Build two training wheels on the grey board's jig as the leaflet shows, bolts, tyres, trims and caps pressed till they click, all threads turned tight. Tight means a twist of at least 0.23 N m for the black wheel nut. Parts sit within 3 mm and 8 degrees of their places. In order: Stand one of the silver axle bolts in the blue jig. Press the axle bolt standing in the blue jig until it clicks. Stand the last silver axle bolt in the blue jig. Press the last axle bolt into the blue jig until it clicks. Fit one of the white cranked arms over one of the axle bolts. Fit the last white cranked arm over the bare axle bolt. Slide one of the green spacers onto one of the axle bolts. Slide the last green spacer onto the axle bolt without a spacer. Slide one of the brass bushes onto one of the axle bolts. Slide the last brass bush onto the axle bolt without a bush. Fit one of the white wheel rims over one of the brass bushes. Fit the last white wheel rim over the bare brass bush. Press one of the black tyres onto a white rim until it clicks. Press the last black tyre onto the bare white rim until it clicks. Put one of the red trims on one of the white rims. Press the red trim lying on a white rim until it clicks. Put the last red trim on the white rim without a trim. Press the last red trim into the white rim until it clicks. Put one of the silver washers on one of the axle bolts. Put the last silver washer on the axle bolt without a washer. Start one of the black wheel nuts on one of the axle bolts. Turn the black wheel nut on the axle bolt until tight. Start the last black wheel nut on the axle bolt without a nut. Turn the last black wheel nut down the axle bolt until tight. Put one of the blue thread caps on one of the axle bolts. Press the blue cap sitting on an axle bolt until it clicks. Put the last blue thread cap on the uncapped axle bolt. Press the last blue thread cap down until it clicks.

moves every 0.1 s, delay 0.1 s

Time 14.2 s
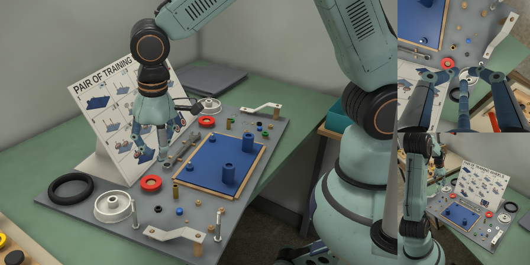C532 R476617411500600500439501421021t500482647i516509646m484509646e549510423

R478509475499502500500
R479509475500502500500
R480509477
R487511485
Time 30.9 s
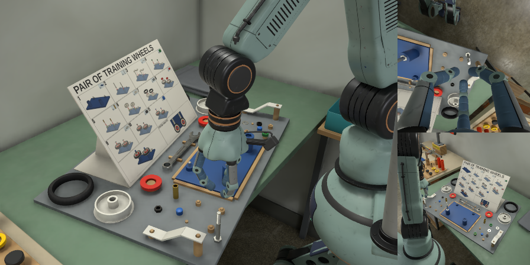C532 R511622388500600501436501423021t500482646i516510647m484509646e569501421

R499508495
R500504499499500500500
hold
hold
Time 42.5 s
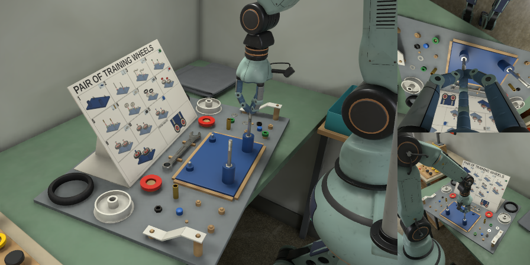C532 R537619471500600500434500425000t500491647i507503647m493503647e584498427

Ri506504500
Rt500497500m496503500
R500501500
R500505500
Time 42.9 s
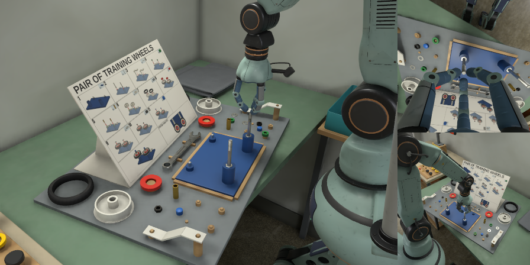C532 R537619471500600500434500425014t500485646i513507647m487507646e584498427

R500509500
R500510500
R500509500
R500506500
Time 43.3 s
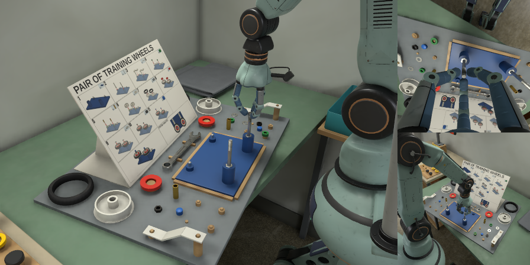C532 R537623471500600500434500425015t500485647i513508647m487508647e582498428

hold
hold
Rt500505500i496498500m504497500
hold
Rt500505500i495497500m504497500
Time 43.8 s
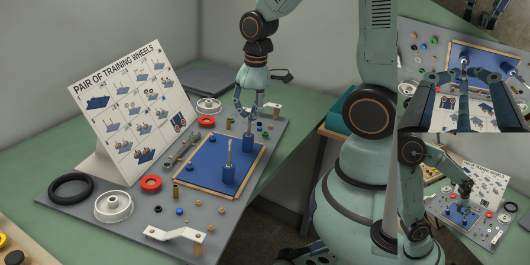C532 R537624471500600500434500425013t500486647i513507647m487507647e581498429

Rt500505500i495497500m505497500
Rt500504498i495497497m505498497
Rt500509494i489493492m512494492
Rt500514491i482490487m518490487
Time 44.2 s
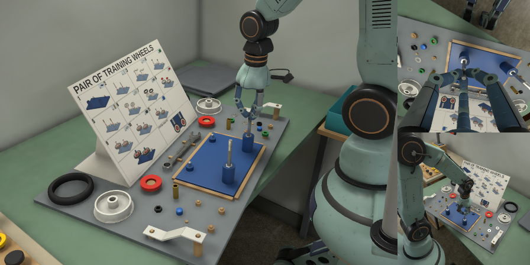C532 R537624471500600500434500425006t500490647i510506647m491505647e581498429

Rt500514491i482489487m518489487
Rt500514492
R500498500i482490488
R500497500
hold
R500497500
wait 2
Rt500509495i486492491m514492491
Rt500490504i503502502m496502502
Rt500459507i530517507m470517507
Rt500438503i553531503m447531503
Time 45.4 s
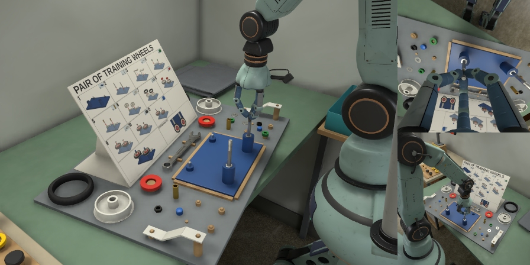C532 R537624471500600500434500425006t500489647i510505647m491505646e581498429

Rt500444497i552530499m448531499
Ri534520494m466520495
Rt500485495i518510494m482510494
Rt500494498
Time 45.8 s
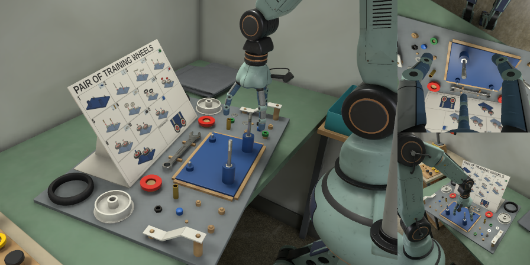C532 R537623471500600500434500425132t500424649i563536650m437536650e581498429

Rt500496499
hold
hold
R501499503499500499500t500513500i490495500m511494500
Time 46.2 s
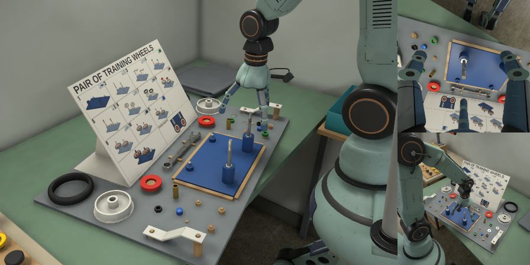C532 R537623471500600500434500425142t500417647i571540647m429541647e581498429

R503497508499499498500
R505499514498498496500t500511499i491495499m510495499
R507503519497497494500t500507499i491495499m509495499
R507505521497497493500t500506500i491494500m510494500
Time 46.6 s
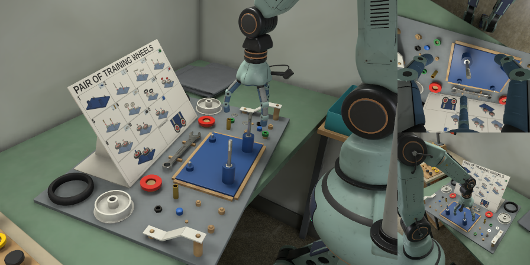C532 R538622474503600498435501424124t500430647i561535647m440534647e579499431

R507505521497497494500t500505500i490494500m511493500
R507505521497497494500t500506500i489494500m511493500
R507505521497497493500t500507500i490494500m511494500
R507505521497497493500t500508500i490494500m511494498
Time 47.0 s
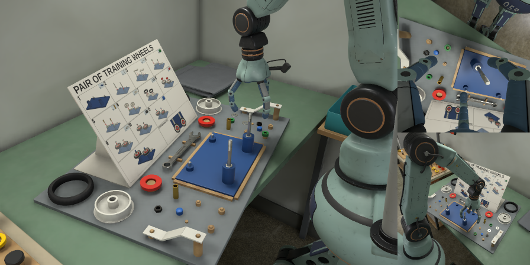C532 R542624483513599494439503421100t500438647i549528647m453527646e573502439

R507505521496497494500t500509500i490494496m511494494
R508505521496497494500t500509500i490494492m510494490
R507505520497497494500t500509500i488493487m507496491
R507505520497498494500t500511496i495498494
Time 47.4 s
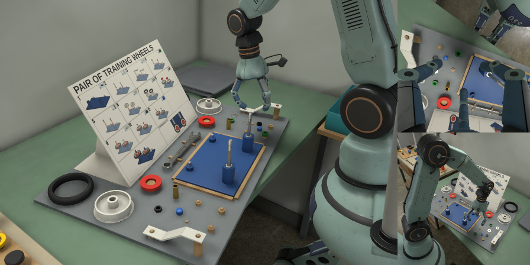C532 R545627492523597488443504418071t500448647i536520643m467519641e567506448

R507505521496497494500t500512492i496498494m503498495
R507505521496497493500t500512489m502499497
R507505521496497493500t500509492i498499498m502499498
R507505520496497494500t500505500i495497498m504498498
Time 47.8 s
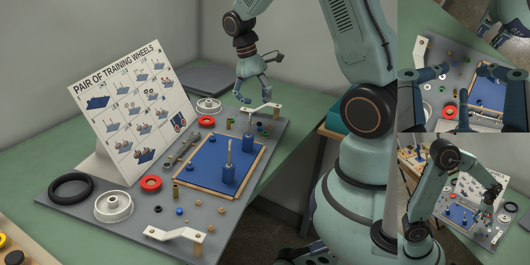C532 R548629501532593484446504416052t500463639i528516634m472516633e563511457

R508505521497497494500t500499500i500500499m500500499
R508506521496498494500t500500497
R507506520496498494500t500500497i502501500m498501501
R507505520496497494500t500501497
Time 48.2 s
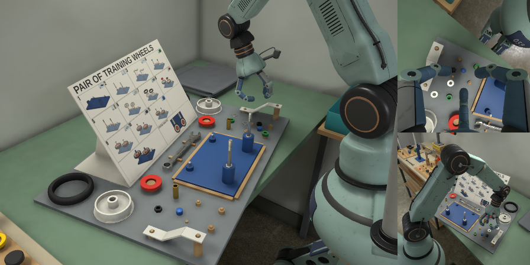C532 R552631510541589480450503413048t500467636i527516632m473515632e559518466

R508505521496497494500
R507505521496497494500
R507506521496497494500
R507507519496498495500
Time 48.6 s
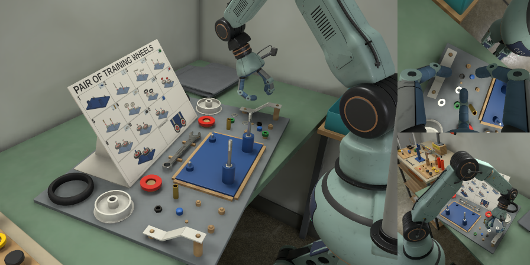C532 R555633519550583476454502411048t500468633i527516632m472516633e556526475

R507507517496498495500
R504509512497498496500
R502510506
R501507502
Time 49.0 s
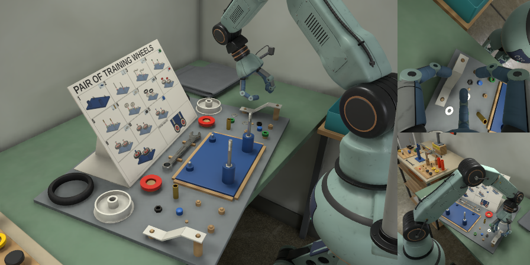C532 R558636526556578473457500410048t500468633i527516632m472516633e555534482

hold
hold
hold
hold
R498508500
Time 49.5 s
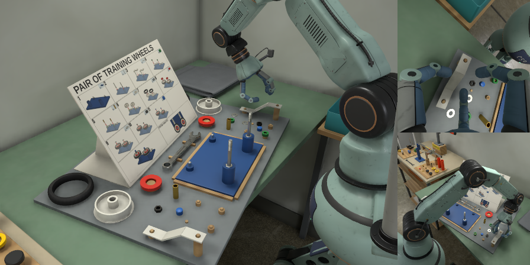C532 R558637527557578473457500410048t500468633i527516632m472516633e554535483

R496517500
R496525500
R497528500
R499523499
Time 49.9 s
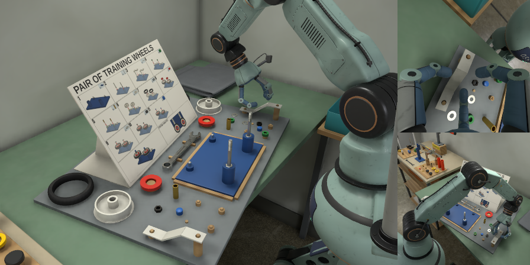C532 R557644527557578473457500410048t500468633i527516632m472516633e553539485

R500515500
R500507500
R500503500
hold
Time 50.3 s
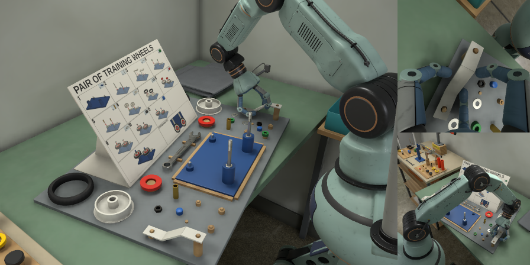C532 R556651526557578473457500410048t500468633i527516632m472516633e551543488

Rt500504500i496498501m504498500
hold
Ri496497500m504497500
Rt500506500i495497500m504497500
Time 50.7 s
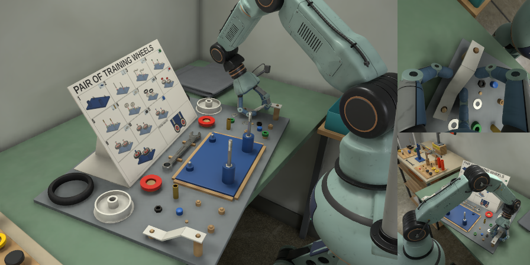C532 R556651526557578473457500410043t500471633i525515633m475515633e551543488

Rt500506500i495497500m504497500
Rt500501500i495497500m505498500
Ri499499499m501499499
Rt500502498i497497497m503498498
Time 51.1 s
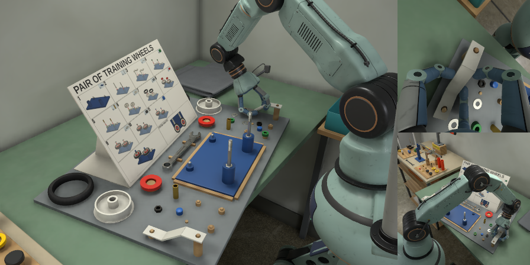C532 R556651526557578473457500410035t500474634i521513634m478513633e551543487

Rt500506497i495496496m504496497
Rt500507496i494495496m506495496
Rt500506497m505496497
Rt500507497i494495497m505496497
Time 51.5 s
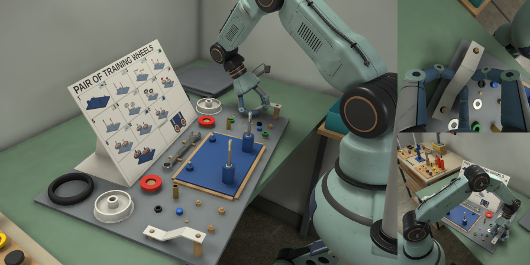C532 R556651526557578473457500410031t500474632i518512631m481512631e551543488

hold
Ri496495497
hold
R500499500
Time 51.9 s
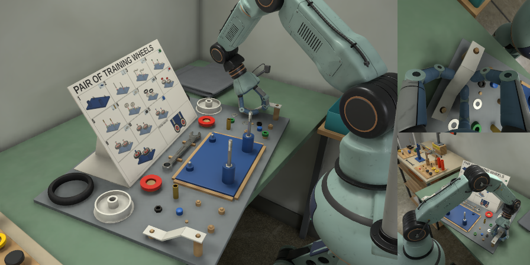C532 R556651526557578473457500410028t500474633i516512631m483512631e551543488

R500495500
R500490500
R499485499
R497481495
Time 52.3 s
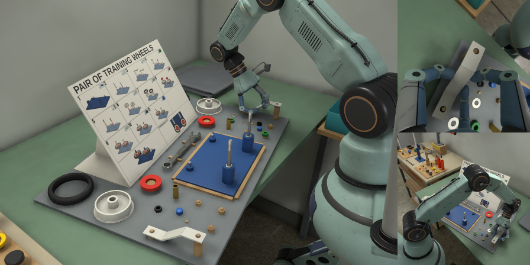C532 R556649526557578473457500410028t500474633i516512631m483512631e551542487

R490481484
R483483473
R478483464
R476482460
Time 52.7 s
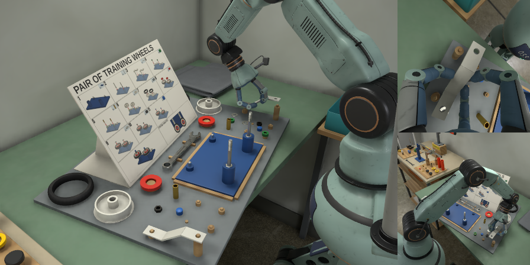C532 R552642520557578473457500410028t500474633i515512631m483512631e551535481

R475481459
R474481458
R474482458
R474482458
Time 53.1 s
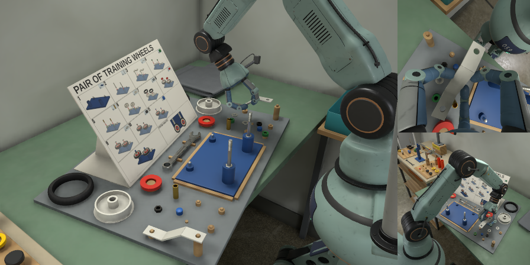C532 R542634502557578474457501410028t500474633i515512630m483512631e548527469

R475481458
R475481459
R477485464
R481489469
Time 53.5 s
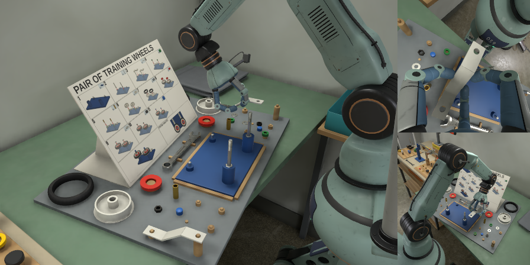C532 R531626484557578474457501410028t500474633i515512630m483512631e547521458

R488497480
R494505491
hold
R499502500
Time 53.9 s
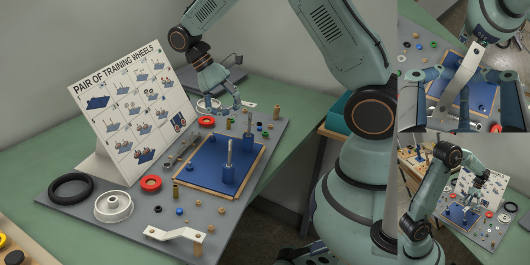C532 R526624475557578474457501410028t500474633i515511630m483512631e545520454

hold
hold
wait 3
R500500499501499500500
R501501499503498500500
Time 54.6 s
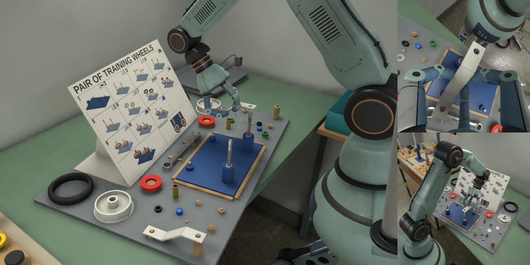C532 R525625475557578473457500410028t500474633i515511630m483512631e545520454

R501503498504497500500
R501504498504496500500
R500505499503497500500
R500506500
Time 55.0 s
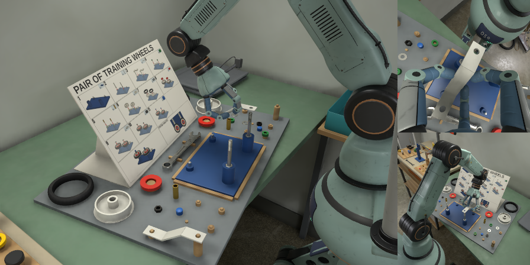C532 R526626474558579479461505408028t500474633i515511630m483512631e545519452

hold
hold
R500500500
hold
hold
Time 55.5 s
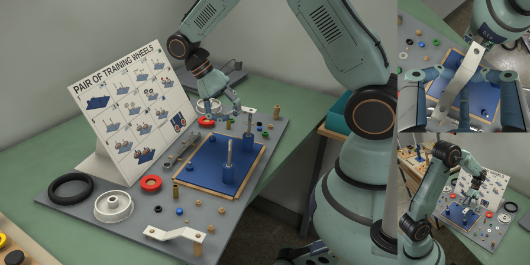C532 R526628474558579481462506408028t500474633i515511630m483512631e544520452

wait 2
R500500500501500500500
hold
R500501500
R500502500
R500502501
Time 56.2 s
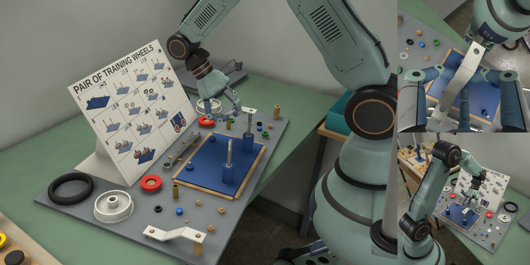C532 R526628474558579482462506408028t500474633i515511630m483512631e544520452

R500501501
R499501500
R499501500
R499501499
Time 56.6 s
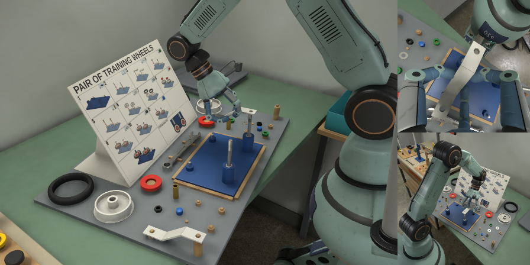C532 R526629474558579482462506408028t500474633i515511630m483512631e544520452

R500501499
R501501499
R502501500
hold
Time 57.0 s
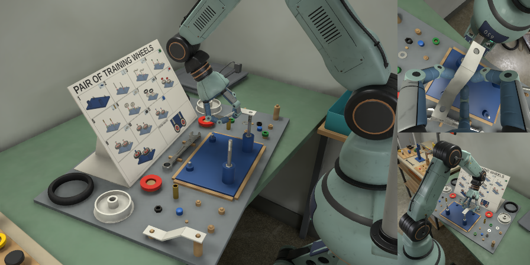C532 R526629474558579482462506408028t500474633i515511630m483512631e543520452

R500501501
hold
R499500500
hold
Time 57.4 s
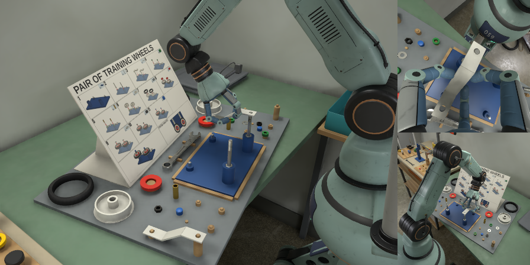C532 R526630474558579482462506408028t500474633i515512630m483511630e543521453

hold
hold
R500506500
R500514500
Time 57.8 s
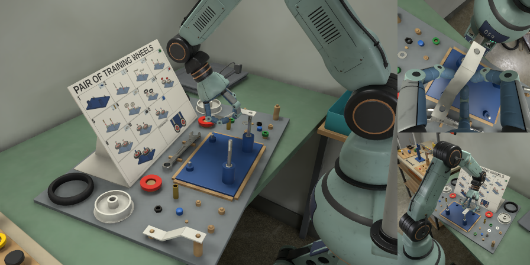C532 R526630474558580482462506408028t500474633i515512630m484511630e543521453

R500521500501500500500
R500526500501499501500
R500524500
R500521500
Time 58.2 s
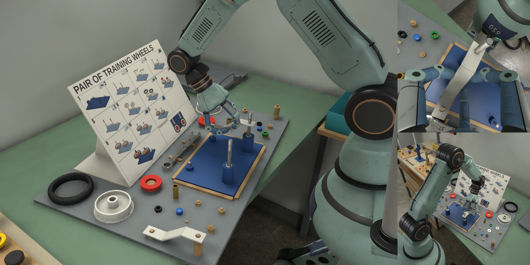C532 R526640474558580483462507408028t500474633i515512630m484511630e540524455

R500515500
R500511500
R500509500
R500508500
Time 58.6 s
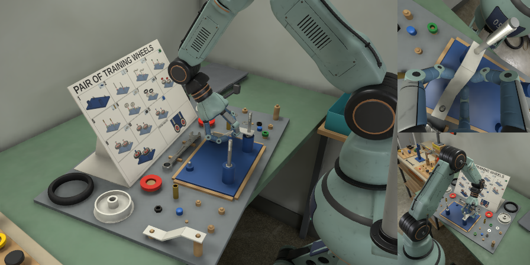C532 R526646474558580483463507408028t500474633i515512630m484511630e537528457

R500505501
hold
hold
hold
hold
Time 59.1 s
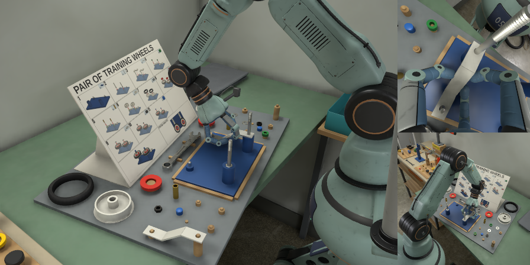C532 R526648474557580483463507408028t500474633i515512630m484512630e536530457

Rt500504498i499497499m501498499
Rt500500499i499500500m501500500
Rt500498500i502501500m498501500
Rt500496500i504502500m496502500
Rt500492501i511505502m490505502
Rt500493502i513505503m489504503
Rt500497501i509503503
Rt500501500
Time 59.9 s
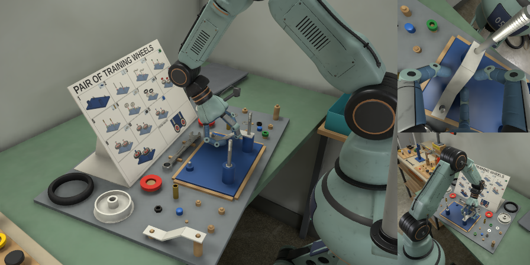C532 R526648474557580483463507408046t500466634i524516632m476516632e536530457

R500496499
R500490499i500499500
R500479500
R500468500
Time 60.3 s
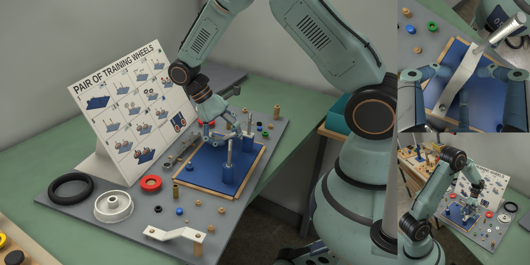C532 R526646474557580483463507408050t500467634i528517634m472517633e537528457

R499460498
R498455493
R493462482t500501498i499500499m501499499
R487478469499501500500
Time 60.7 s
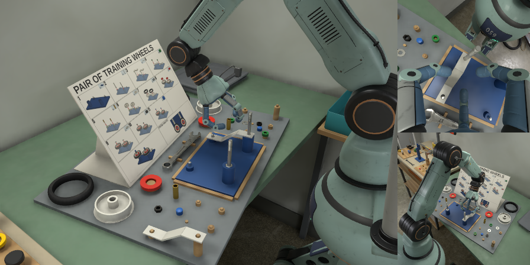C532 R525630473557580483463507408050t500467634i528516634m472517633e544520451

R482493459
R480502454498501499500t500500501
R479506452t500500501
R479507452498502500500
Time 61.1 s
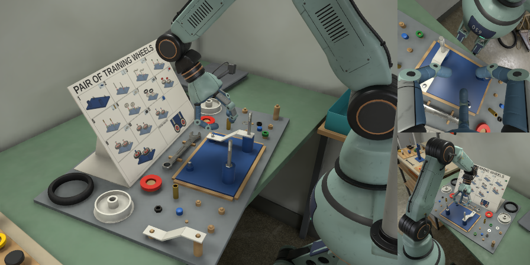C532 R518624457557580482462506408048t500468633i527516633m472516632e543517444

R479507451498502500500t500500499
R480507452
R479507452498501500500
R479507452498502500500
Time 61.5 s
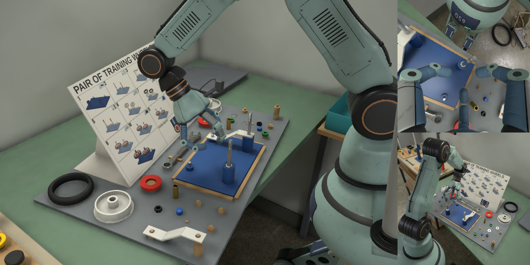C532 R510627436557579480461505408048t500468633i527516633m472516632e538520437

R479507452498502501500
R479507452498502501500
R479507452498501500500
R479507453498501500500
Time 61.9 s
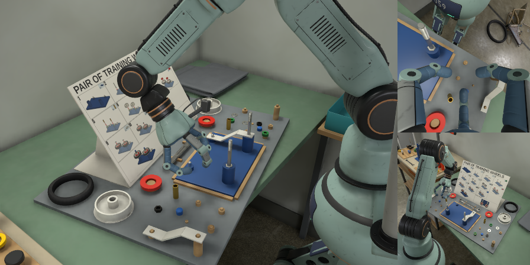C532 R501630415557579477459503409048t500468632i527516633m472516632e531524429

R479507452498502500500
R479507452498502500500
R481507456
R484508463498501501500
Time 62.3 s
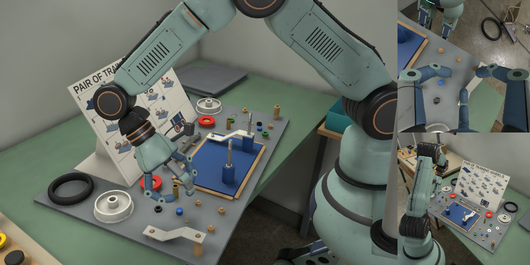C532 R492633394557578475458502409048t500468632i527516633m472516632e524531420

R488509474
R494510487
R498508495
R500504499
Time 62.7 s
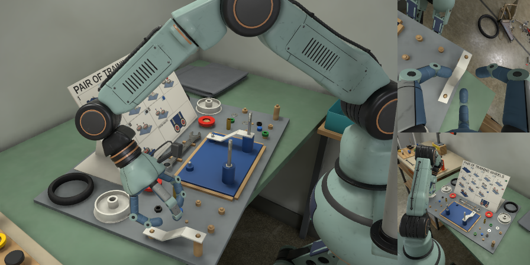C532 R487636382557578474457500410048t500468632i527516633m472516632e520537415

hold
hold
hold
hold
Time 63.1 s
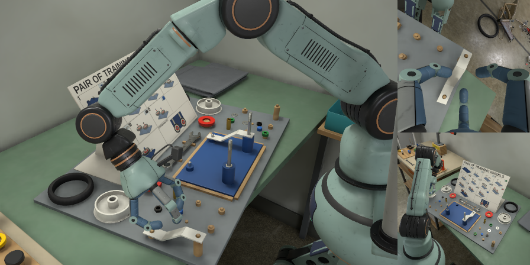C532 R487637381556578473457500410048t500468632i527516633m472516632e520537415

R501508499
R503517499500500499500
R503524499
R502527499
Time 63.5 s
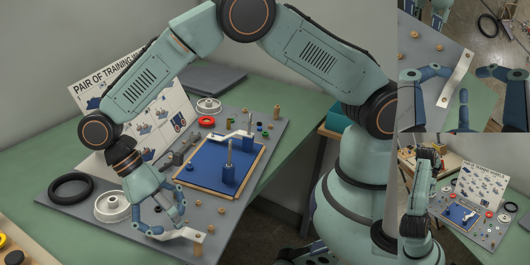C532 R488642381557578473457500410048t500468632i527516633m472516632e519539414

R501523499
R501516500
hold
R500502500
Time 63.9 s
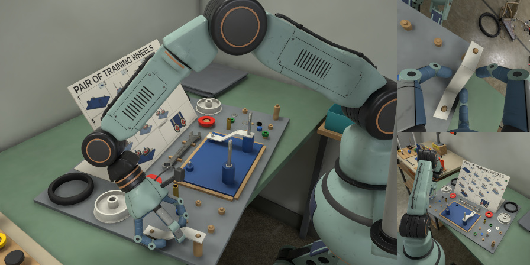C532 R488651381557577473457500410048t500468632i527516633m472516632e516544414

hold
R500500500t500504500i496497500m504498500
hold
Ri496497500m504498500
Rt500504500i496497500m504498500
